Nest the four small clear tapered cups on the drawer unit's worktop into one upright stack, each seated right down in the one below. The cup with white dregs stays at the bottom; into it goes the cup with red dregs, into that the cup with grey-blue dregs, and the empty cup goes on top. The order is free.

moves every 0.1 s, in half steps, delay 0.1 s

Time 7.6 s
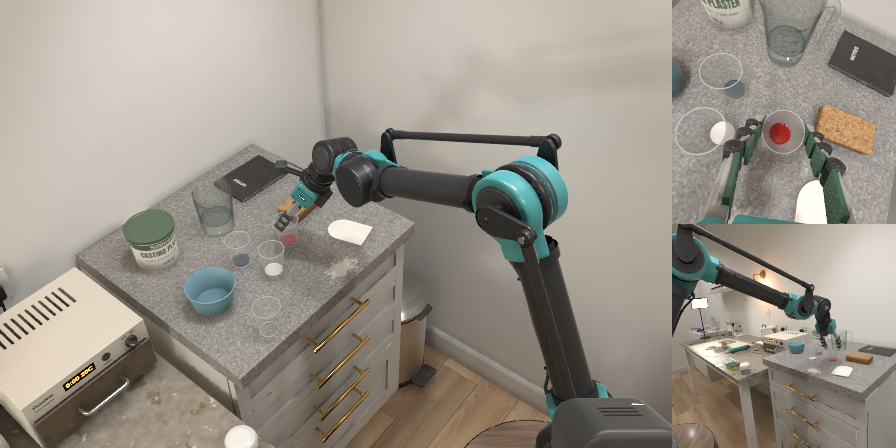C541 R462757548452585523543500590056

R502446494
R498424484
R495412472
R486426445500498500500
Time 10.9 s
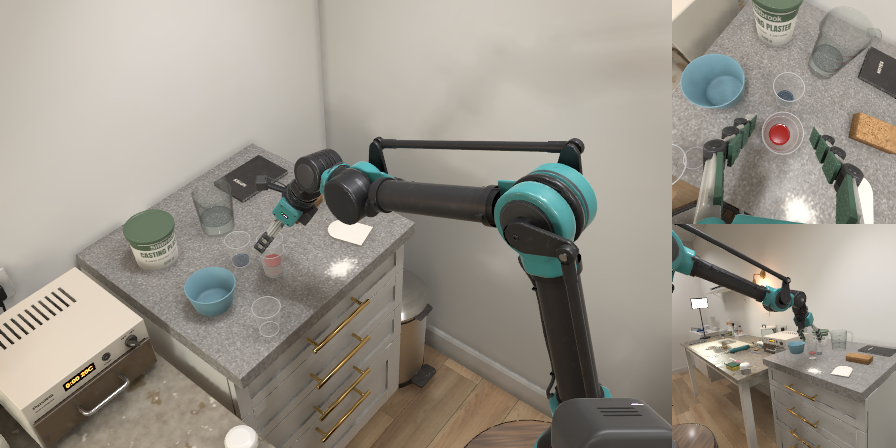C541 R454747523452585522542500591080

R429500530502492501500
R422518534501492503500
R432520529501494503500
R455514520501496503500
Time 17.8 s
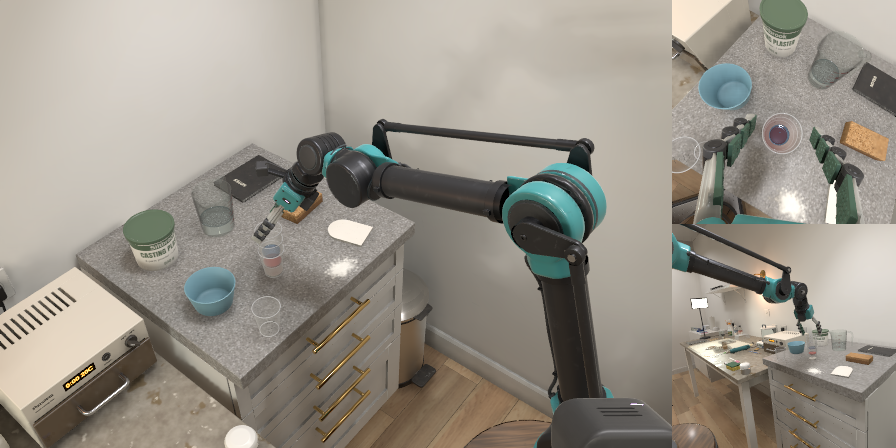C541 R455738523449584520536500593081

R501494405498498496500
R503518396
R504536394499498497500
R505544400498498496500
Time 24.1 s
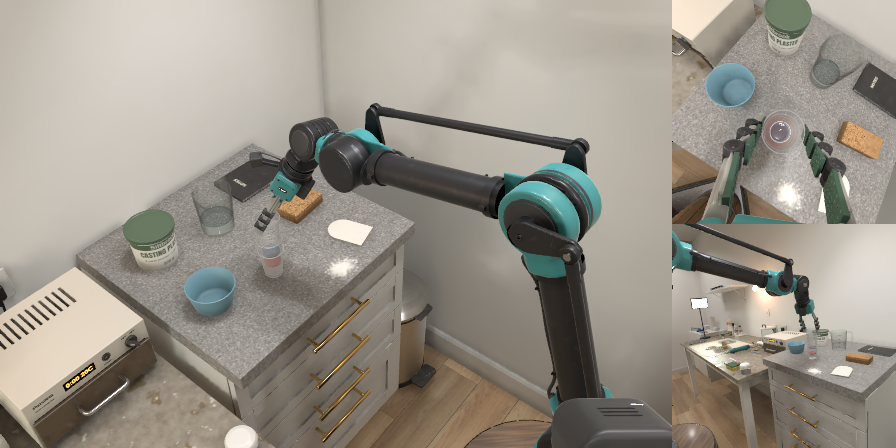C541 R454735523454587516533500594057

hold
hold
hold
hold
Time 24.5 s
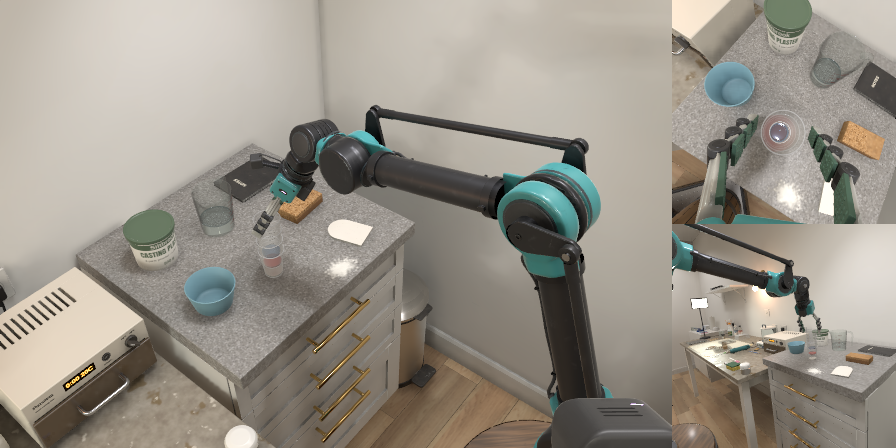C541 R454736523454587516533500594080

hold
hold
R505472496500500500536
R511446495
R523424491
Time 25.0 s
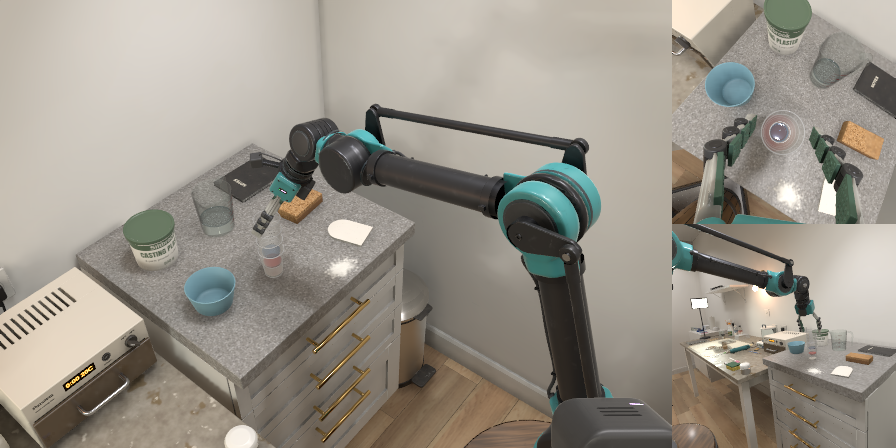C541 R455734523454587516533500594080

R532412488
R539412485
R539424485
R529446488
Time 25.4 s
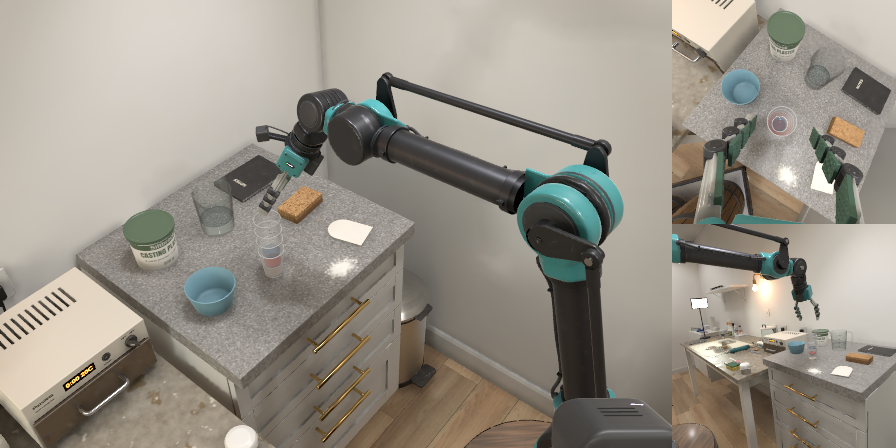C541 R461716521454588516533500594080

R517466492
R508482496
hold
hold
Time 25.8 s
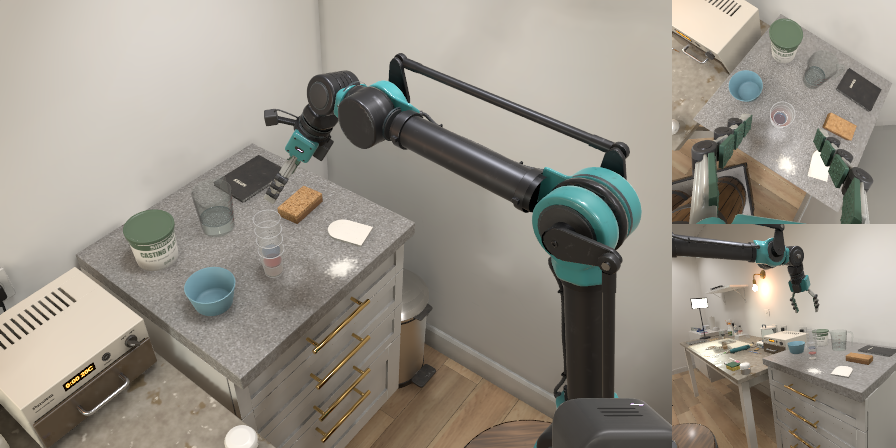C541 R465708520454587516533500594097

hold
hold
hold
hold
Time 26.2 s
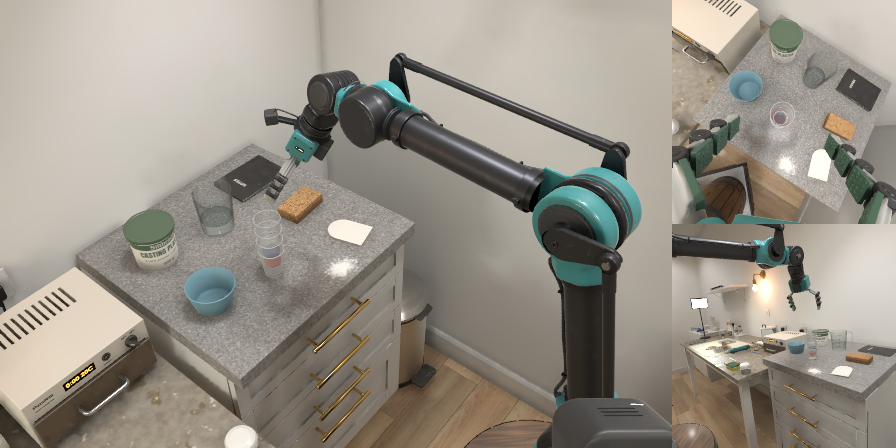C541 R465708520454587516533500594116

hold
hold
hold
hold
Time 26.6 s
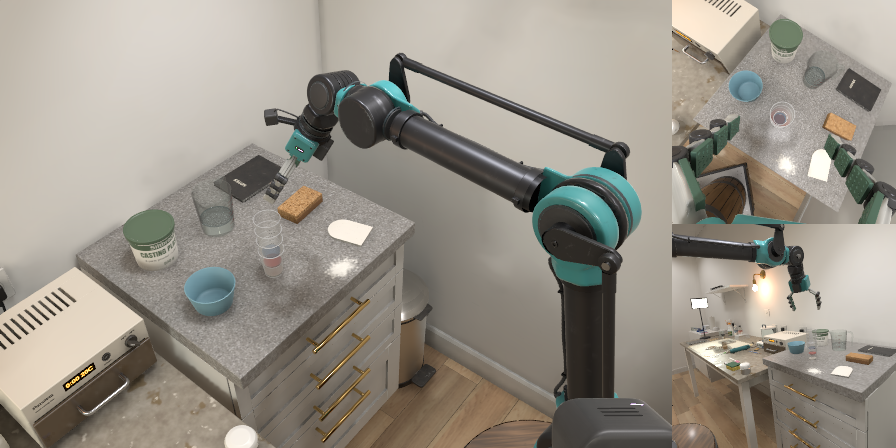C541 R465708520454587516533500594116

hold
hold
hold
hold
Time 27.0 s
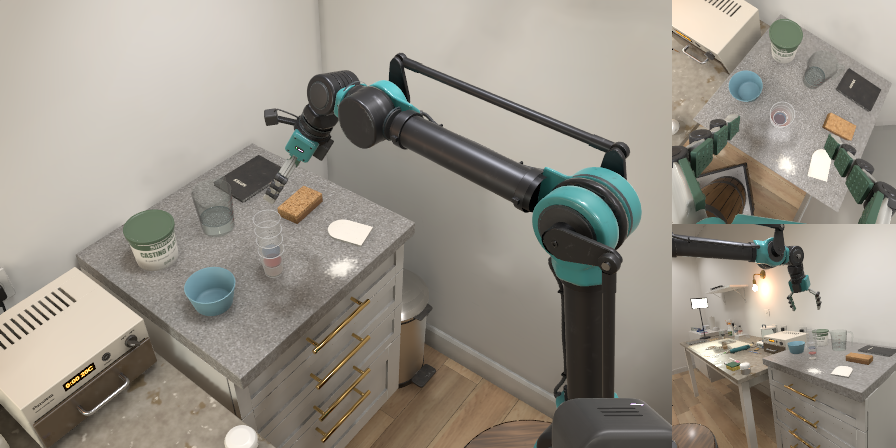C541 R465708520454587516533500594116

done
